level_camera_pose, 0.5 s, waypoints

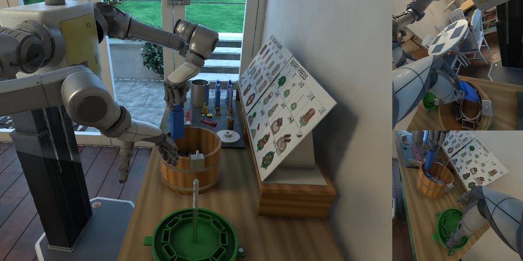R -111 408 539, 0 100 0, 79 0 62, 104, tips 9 -10 133, 25 112 135, 6 113 135, -11 113 131. L -59 406 876, 0 100 0, 74 0 67, 12, tips 15 -31 134, 17 -68 135, 7 -49 67, -11 -47 60. Base. Camera 1463, 1 50 87, 100 -2 0
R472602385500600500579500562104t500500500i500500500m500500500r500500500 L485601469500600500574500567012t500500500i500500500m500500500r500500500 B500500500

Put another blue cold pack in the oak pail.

L485620469500600500574500567000t500487496i502512496
